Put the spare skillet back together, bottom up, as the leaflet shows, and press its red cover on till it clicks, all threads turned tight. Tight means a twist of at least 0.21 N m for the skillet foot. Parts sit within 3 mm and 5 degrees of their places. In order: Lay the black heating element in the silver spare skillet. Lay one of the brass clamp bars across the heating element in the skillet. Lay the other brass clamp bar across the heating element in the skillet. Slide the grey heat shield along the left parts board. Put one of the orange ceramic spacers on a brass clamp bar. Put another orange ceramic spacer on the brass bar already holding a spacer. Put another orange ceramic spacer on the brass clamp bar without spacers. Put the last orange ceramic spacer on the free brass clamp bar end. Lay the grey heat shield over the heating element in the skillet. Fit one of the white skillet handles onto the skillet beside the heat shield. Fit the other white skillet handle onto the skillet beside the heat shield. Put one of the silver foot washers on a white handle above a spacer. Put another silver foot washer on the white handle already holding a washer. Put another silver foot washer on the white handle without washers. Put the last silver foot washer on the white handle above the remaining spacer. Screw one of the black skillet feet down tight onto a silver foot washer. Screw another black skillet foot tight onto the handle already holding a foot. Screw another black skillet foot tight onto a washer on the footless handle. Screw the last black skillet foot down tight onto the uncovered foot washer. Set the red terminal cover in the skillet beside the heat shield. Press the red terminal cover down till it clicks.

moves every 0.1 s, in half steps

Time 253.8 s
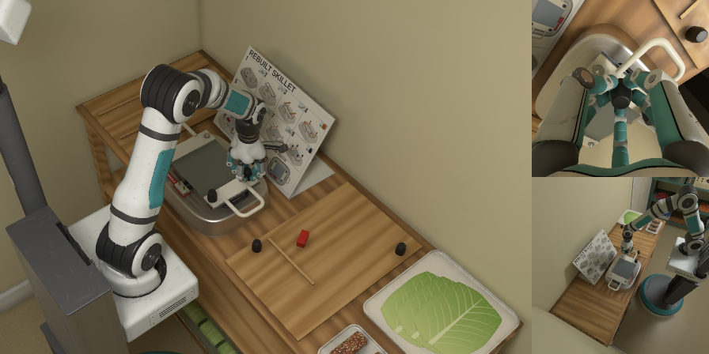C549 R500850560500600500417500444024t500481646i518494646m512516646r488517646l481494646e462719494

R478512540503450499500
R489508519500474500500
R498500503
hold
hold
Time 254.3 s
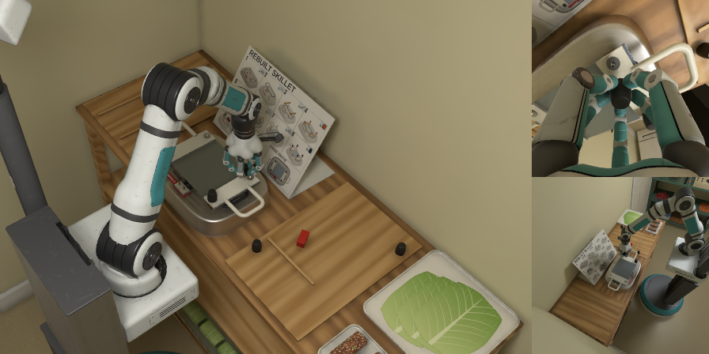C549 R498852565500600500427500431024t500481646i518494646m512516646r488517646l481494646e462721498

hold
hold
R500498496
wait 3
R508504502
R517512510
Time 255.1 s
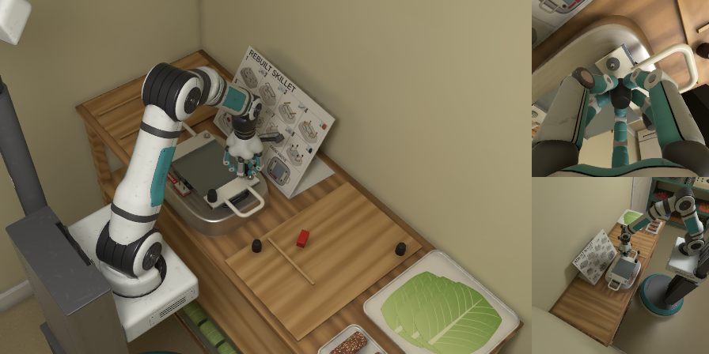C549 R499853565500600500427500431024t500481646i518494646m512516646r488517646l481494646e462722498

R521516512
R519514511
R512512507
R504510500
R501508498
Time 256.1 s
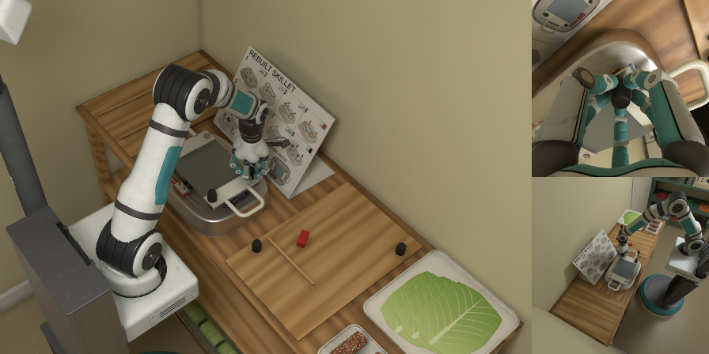C549 R503859568500600500423500436024t500481646i518494646m512516646r488517646l481494646e466727503

R500498496500600500500t500513493i480508488m485482486l521506488
R500498496500602500500
R499498495501602498500
R499498495501602498500
R500498496502602501500
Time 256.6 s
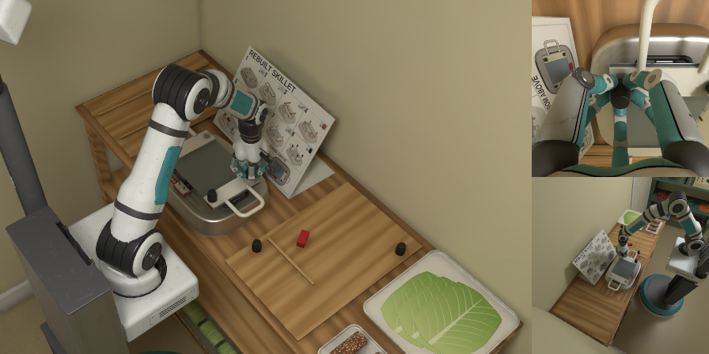C549 R503859568501600500406501534024t500481646i518494646m512516646r488517646l481494646e466726503

R500498496502602501500
R499498495500604500500
R499498495500604500500
R499498495500602500500
R499498495500602500500
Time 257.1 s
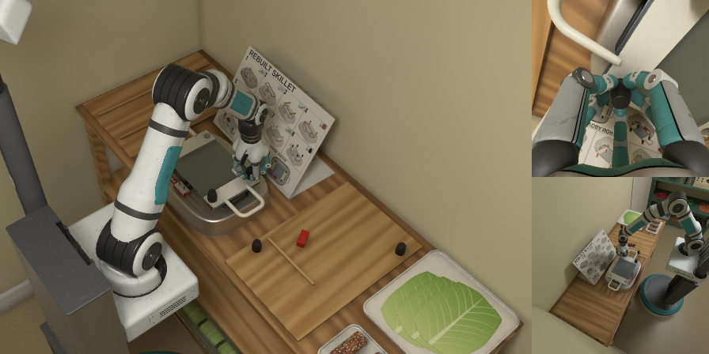C549 R503859568501600500477500597024t500481646i518494646m512516646r488517646l481494646e466726503

R499498495500602500500
R499498495502602501500
R499498495502602501500
R499498495499602502500
R498498496499602502500
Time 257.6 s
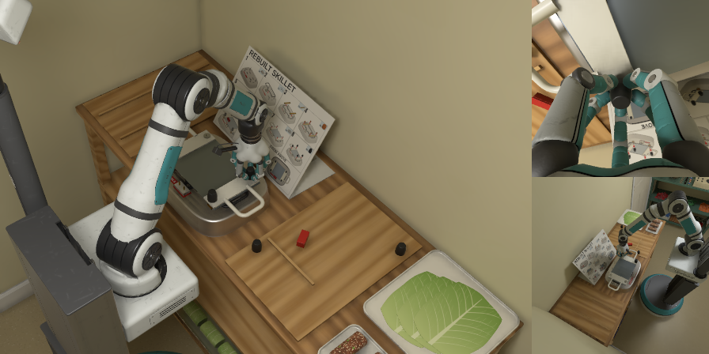C549 R503859568500600500568500573024t500481646i519494646m512516646r488517646l481494646e466726503

R498498496500602500500
R498498496500602500500
R499498497500602500500
R499498497500604500500
R499498497500604500500
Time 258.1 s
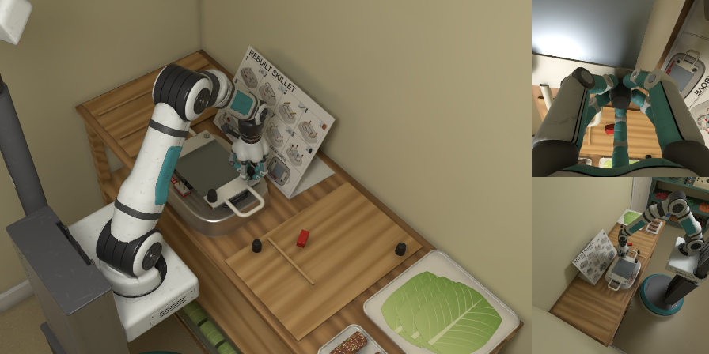C549 R503859568500600500599500484024t500481646i519494646m512516646r488517646l481494646e466726503

R499500497502602501500
R499500497502602501500i480509488m484482486r512482488l521506487
R500498496500602500500
R500498496500602500500
R499500497500602500500
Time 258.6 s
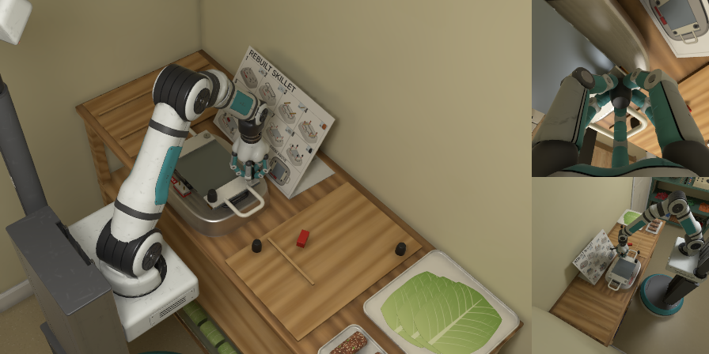C549 R503860568500600500550500413024t500481646i519494646m512516646r488516646l482494646e466726503

R500500496500602500500
R500500496500602500500
R500500496500576500500
R499498497500534500500
hold
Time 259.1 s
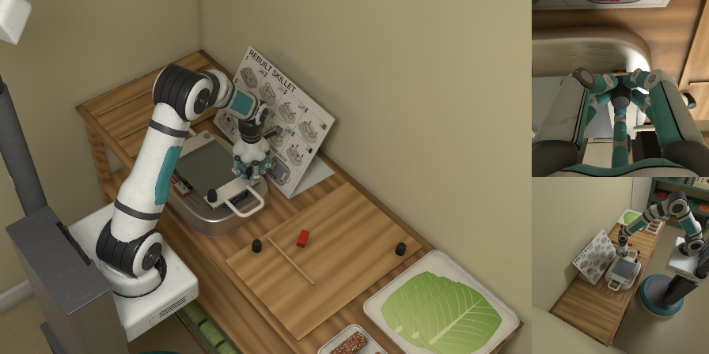C549 R503860568500600500469500405024t500481646i519494646m512516646r488516646l482494646e466727503

hold
Rt500509495i486506492m489487491r510488492l515505491
Rt500503499i496502498m497496498r503496498l505502498
Rt500499500i501500500m500501500r499500500l499500500
R500500496
Rt500499500m500501500r500501500
Ri501500500r500501500l500500499
R499500497t500498500i502499500m502502500r499502500l498499500
Rt500497499i503499499r499502499
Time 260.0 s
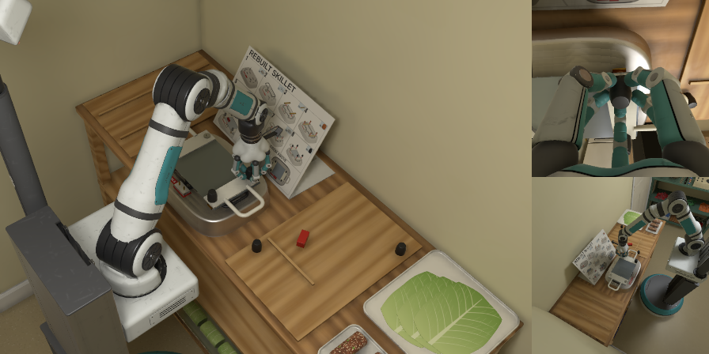C549 R503860568500600500469500405030t500478646i522493647m514519647r486519646l479492646e466727503

Rl498500500
Rt500499500i502500500l498500500
R499496497500490500500t500499501i501500501r500501501
R499496497500452500500
R501498498500416500500m500501500r500500501
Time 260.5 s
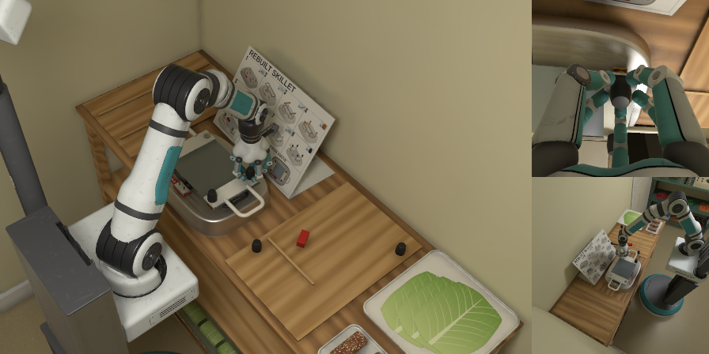C549 R503860568500600500494500400034t500475646i524493647m515520647r485520647l476492646e466727503

R501498498500402500500
R500498496500398500500
R500498496500398500500
R499498497500398500500
R499496497500398500500
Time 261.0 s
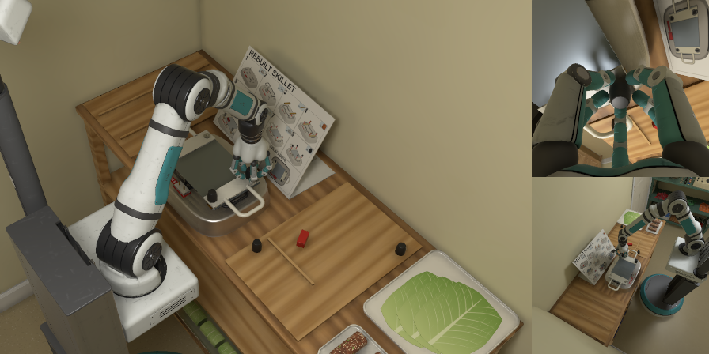C549 R503860568500600500579500439034t500475646i524493647m515521647r485520647l476492646e466727503

R499496497500398500500
R499498497500398500500
R499498497500398500500
R499498497500398500500
R499498497500400500500
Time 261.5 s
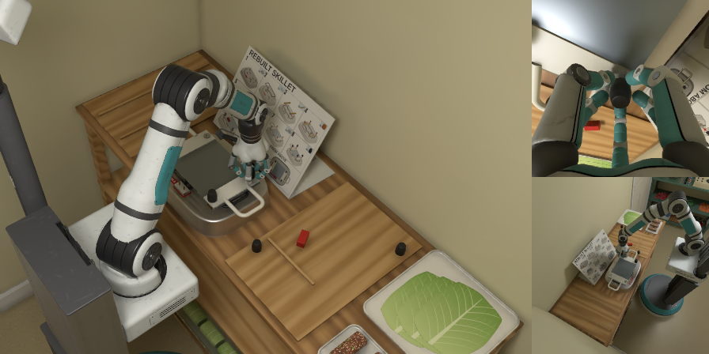C549 R503859568500600500595500532034t500475646i524493647m515521647r485520647l476492646e466726503

R500498496500400500500
R500498496500398500500
R499496497500398500500
R499496497500398500500
R499498497500398500500
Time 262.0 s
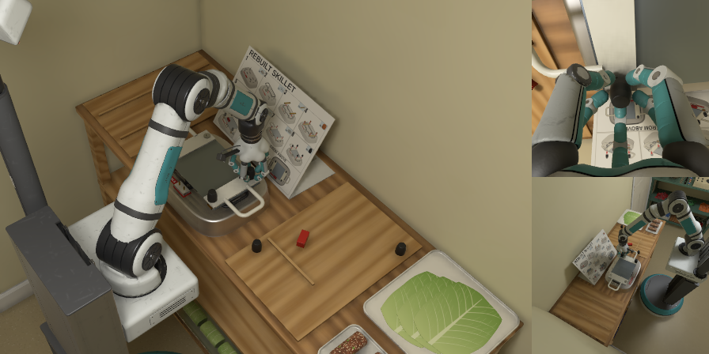C549 R503859568500600500526500596034t500475646i524493647m515521647r485520647l476492646e466726503

R499498497500398500500
R501498498500398500500
R501498498500398500500
R499498497500398500500
R498498496501398498500
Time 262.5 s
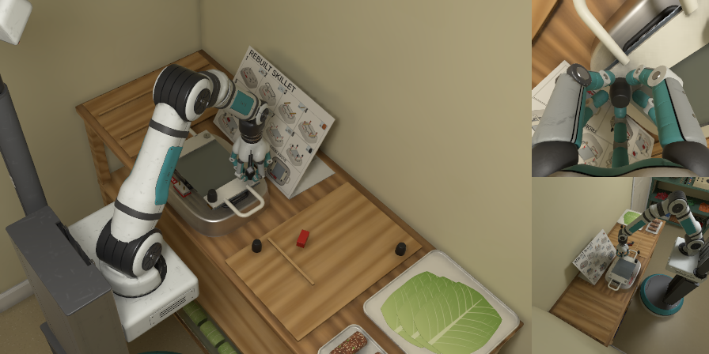C549 R503859568500600500435500576034t500475646i524493647m515521647r485520647l476492646e466727503

R499496497501400498500
R499496497500400500500
R500498496500398500500
R500498496500398500500
R499498497500398500500
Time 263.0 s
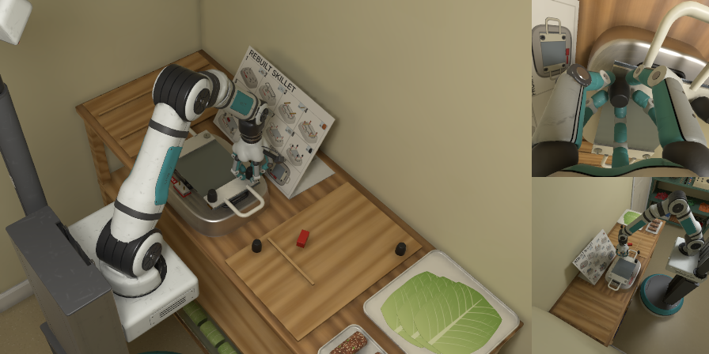C549 R503859568500600500401500488034t500475646i524493647m515521647r485520647l476492646e466726503

R499498497500398500500t500502500i498501500m499498500r501498500l502501500
R499498497501398498500t500505500i495501500m497496500r503496500l504501500
R499498497501408498500m497496500r503496500
R499498497500446500500t500505500i495501500m497496500r503496500l505501500
Rt500499500i499500500m497496500r503495500l502501500
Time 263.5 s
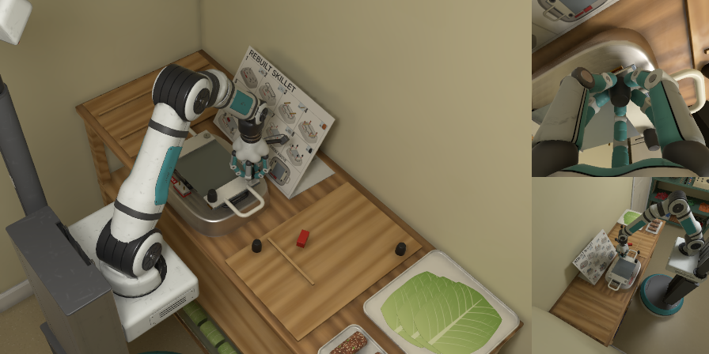C549 R503859568500600500434500425026t500479647i520494648m512517647r488517647l480493647e466726503

Rt500502499i497501499m499499499r501498499
Rt500509495i488504493m493491494r507490493l511504494
R499498497500510500500t500516491i479507487m488484488r513484487l519507488
R500498496500548500500t500520489i474508483m485480484r516479483l525509484
R500498496500584500500l524508485
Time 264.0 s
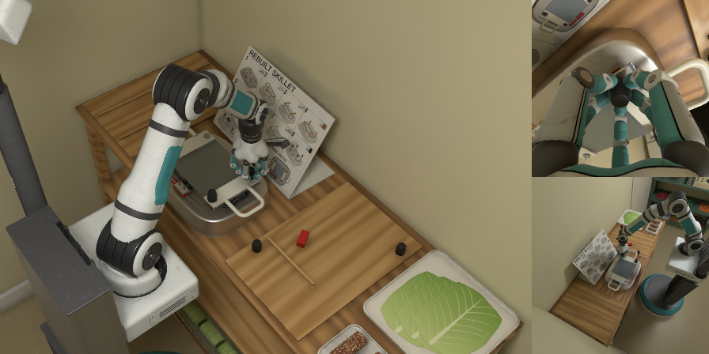C549 R503859568500600500423500437023t500480646i519494646m511515646r489515646l481494646e466726503

R500496496500598500500t500518490
R500496496500602500500l523507485
R500498496500602500500m486481486
R500498496500602500500
R500496496500602500500
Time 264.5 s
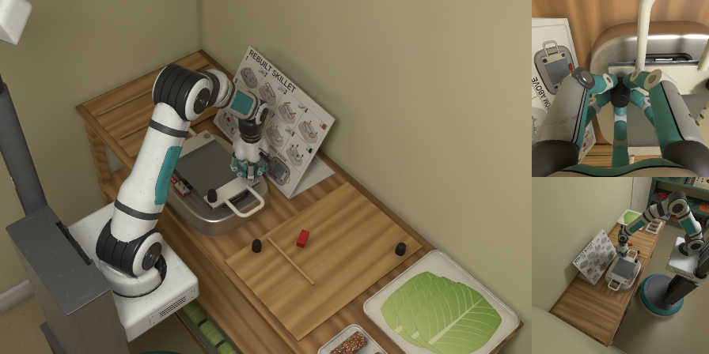C549 R503859568500600500404500527022t500480646i518494646m511515646r489516646l481494646e466726503

R500498496500602500500
R499498495500602500500
R500498493500602500500
R500498493500602500500
R500498493500602500500i476507485r514479484l524506485
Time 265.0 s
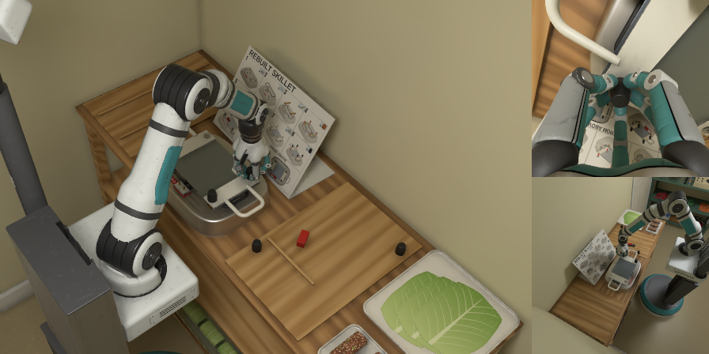C549 R503859568500600500479500598022t500481646i518495646m511516646r489516646l481494646e466726503

R499498495500602500500
R499498495500602500500
R499498495500602500500
R499498495500602500500
R499498495499602502500
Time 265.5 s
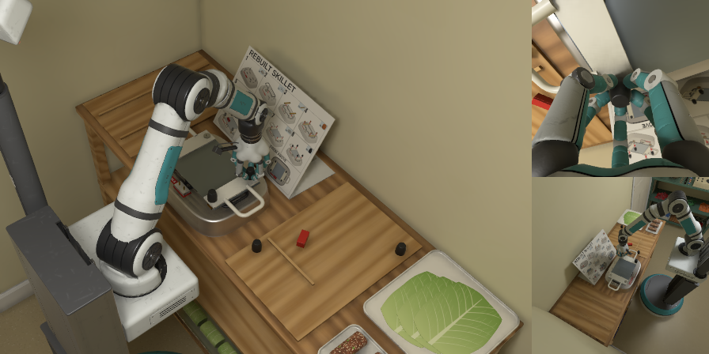C549 R503859568500600500569499572022t500481646i519495646m511516646r489516646l481494646e466726503

R497498493499602502500
R497498493500602500500
R497498493500600500500
R497498493500600500500
R499498495500602500500
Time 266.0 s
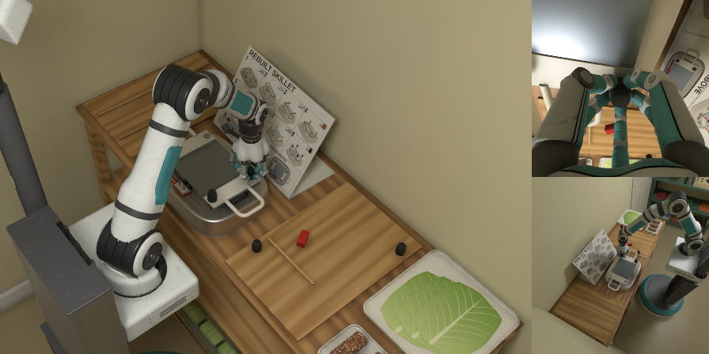C549 R503859568501600500599499483022t500480646i519494646m511515646r489516646l482494646e466726503

R498498496499602502500
R498498496499602502500
R498498496500602500500
R498498496500602500500t500517491r514478484l524505485
R498498496502602501500
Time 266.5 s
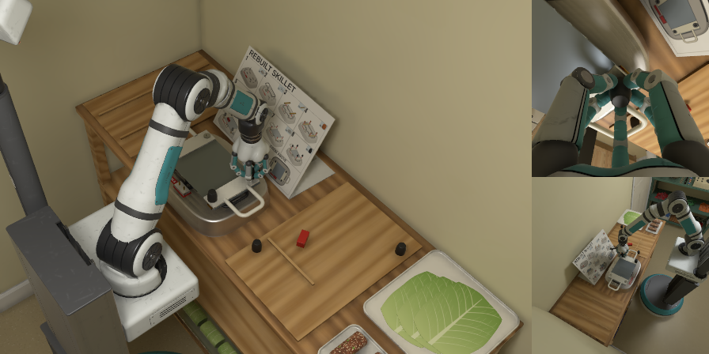C549 R503859568500600500541500409022t500480646i519494646m511515646r489515646l482494646e466726503

R498498496502602501500t500512494i482505490m490486491r510484490l517504491
R498498496500602500500t500504499i494502498m497496498r503495498l505501498
R499498497500592500500t500500499i500501500m500501500r500501500l500501500
R499498497500554500500i501500500m500501500r500501500l499500500
Rt500500499r500501499
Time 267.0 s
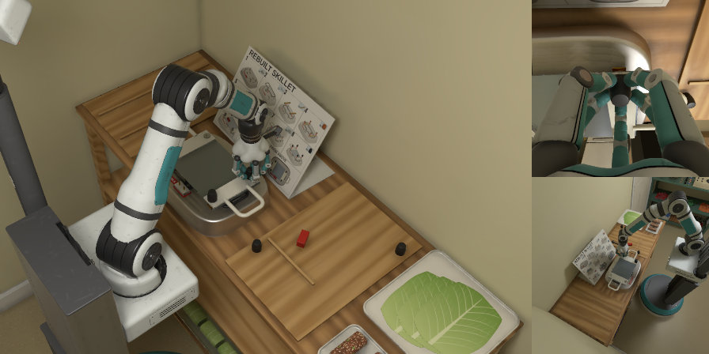C549 R503859568500600500470500405026t500478646i521493647m513517647r488517647l480494647e466726503

R499500497500502500500t500500499i501500499m500501499r499500499l500500499
Rt500497499i502500499m501503499r498502499l498499499
Ri503500499m502503500r498502500l497499499
R499498497500490500500t500498500
R499498497500452500500r499502500
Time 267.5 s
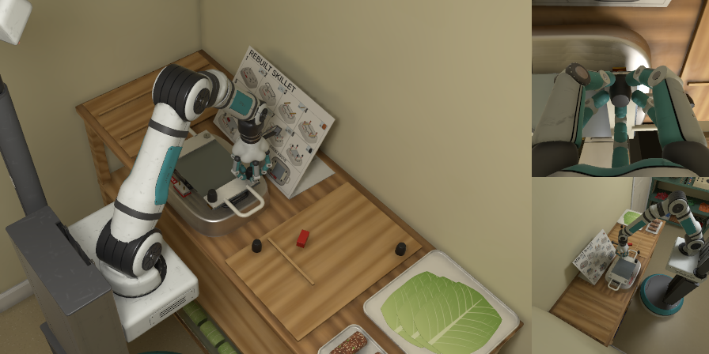C549 R503860568500600500477500403032t500475646i523493646m514519646r487519646l477493646e466726503

R499498497500416500500t500500501i501499501l499500501
R499498497500402500500t500500501r499501501l499500501
R502496497500398500500r499501501
R502496497500398500500m501501500
R499498497500398500500
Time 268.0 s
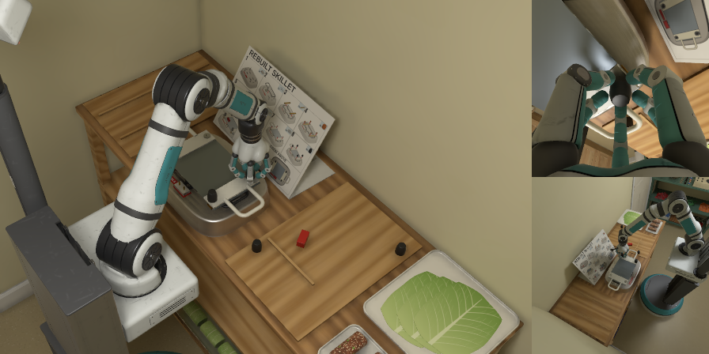C549 R503859568501600500566500425034t500475647i524492647m515520646r486521647l476493646e466726503

R499498497500398500500
R499498497500398500500t500499500
R499498497500400500500
R499498497500400500500
R499498497500398500500
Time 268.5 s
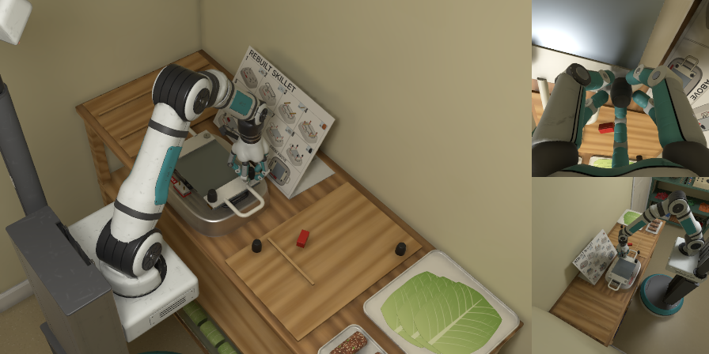C549 R503859568501600500599499513035t500474647i524492647m515520646r486521647l476493646e466726503

R501498498500398500500
R501498498500398500500
R499498497500398500500
R500498496500398500500
R499498497500398500500
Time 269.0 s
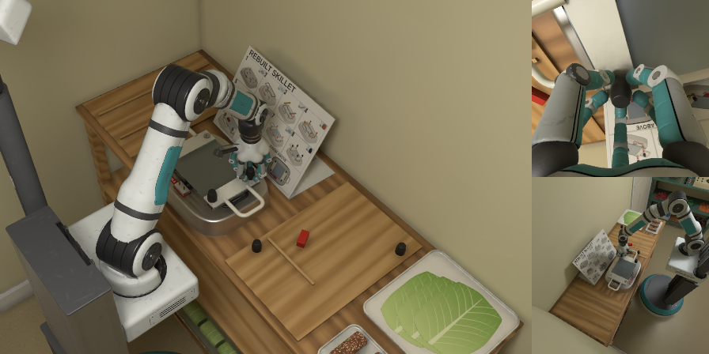C549 R503859568500600500545500590035t500474647i524492647m515520646r486521647l476493646e466726503

R499498497500400500500
R499498497500400500500
R499498497500398500500
R499498497500398500500
R499498497500398500500
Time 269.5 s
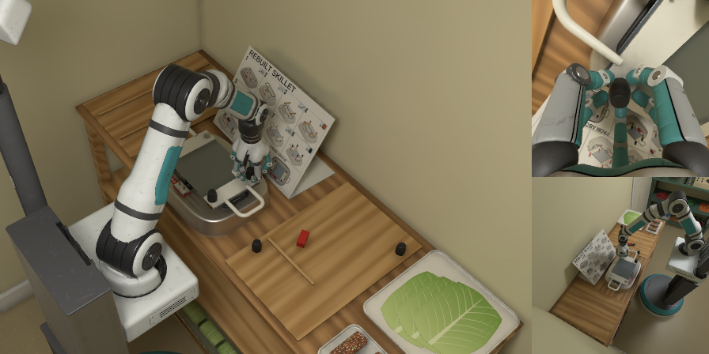C549 R503859568500600500451500587035t500474647i524492647m515520646r486521647l476493646e466726503

R499498497501398498500
R499498497501398498500
R500498496500398500500
R502498497500398500500
R501498498500400500500
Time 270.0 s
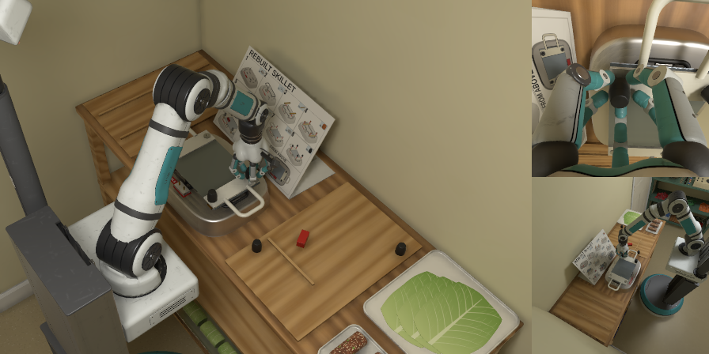C549 R503860568500600500400500508035t500474647i524492647m515520646r486521647l476493646e466727503

R499498497500400500500
R499498497500398500500t500502500i497501500m499499501r501498500l502500500
R499496497501398498500t500505500i494502500m497497501r503495500l505501500
R499496497501408498500t500505500
R499498497500446500500t500505500i494502500m496495500r503495500l505502500
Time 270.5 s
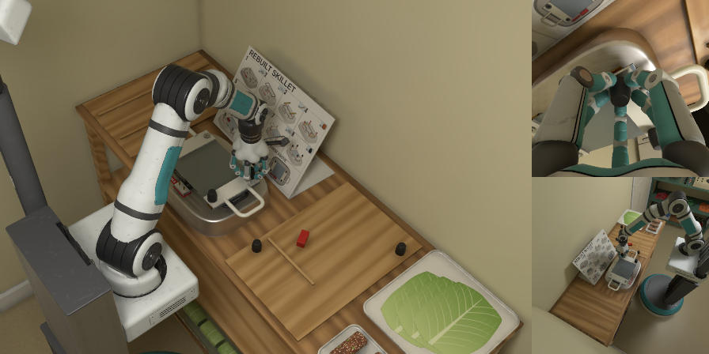C549 R503859568500600500432500427028t500478647i521494648m513518647r487517647l479493647e466726503

Rt500500499i498500499m496495499l500501500
R499500497500498500500t500500499m496494499r501499499
Rt500506497i490502495m496493496r506493495l508503496
R499500497500510500500t500514494i481506490m491487491r511485490l518506491
R499498497502548501500t500520490i473508483m486480484r516479484l526508484
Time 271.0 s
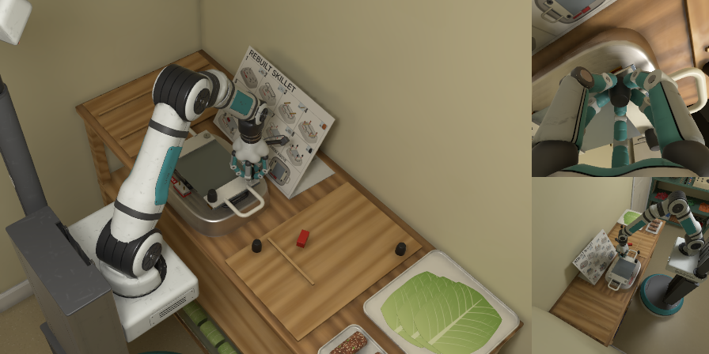C549 R503859568500600500428500431023t500480646i519494647m512515647r489516647l481494646e466727503

R499498497502584501500i473509483m485480484r515478484
R499498497500600500500
R499498497500602500500l525506484
R499498497500602500500
R500498496500602500500
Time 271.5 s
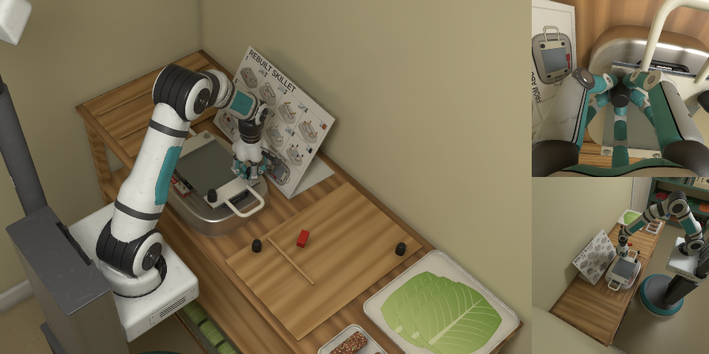C549 R503859568500600500402500518023t500480646i518494647m511515647r489516646l481494646e466726503

R500498496500602500500
R500498496500602500500
R500498496500602500500
R500498496502602501500
R500498496502602501500
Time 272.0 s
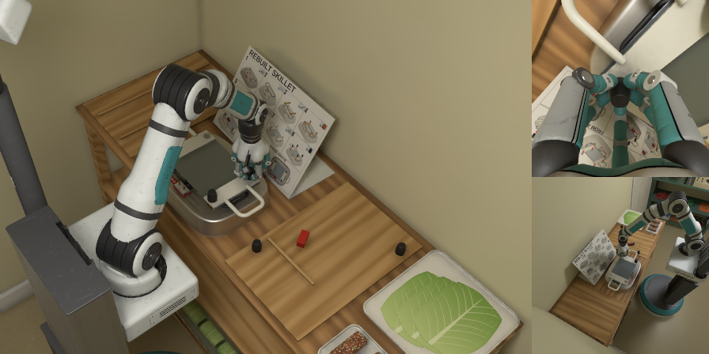C549 R503859568500600501460500592023t500480646i518495647m511515647r489516647l481494646e466726503

R500498496500602500500
R500498496500600500500i474508484m485480484l525505485
R500498496500600500500
R500498496500602500500
R499498495502602501500
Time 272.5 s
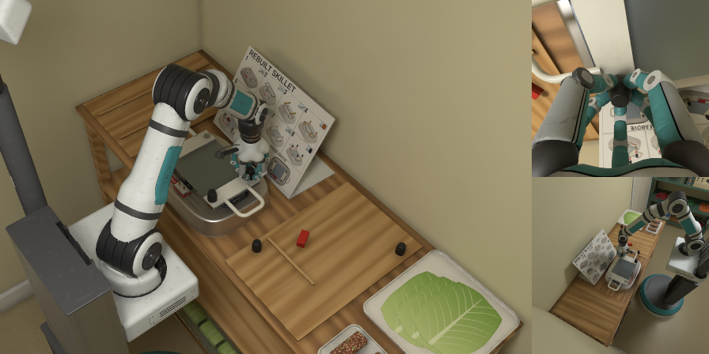C549 R503860568501600500554500584023t500480646i518495647m511516647r489516647l481494646e466727503

R499500495502602501500
R499500495499602502500
R499498495499602502500
R499500495500602500500i474508483m484480483l525504484
R499500495500602500500
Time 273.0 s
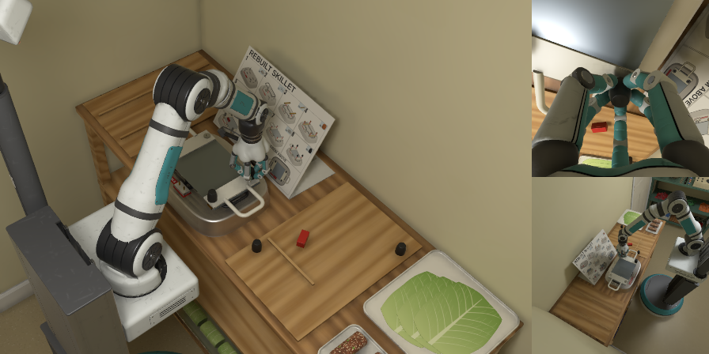C549 R503860568500600500600500503023t500480646i519495647m511516647r489516647l481494646e466727503

R499500495500602500500
R499500495500602500500
R499500495500602500500
R499500495500602500500
R498500496500602500500
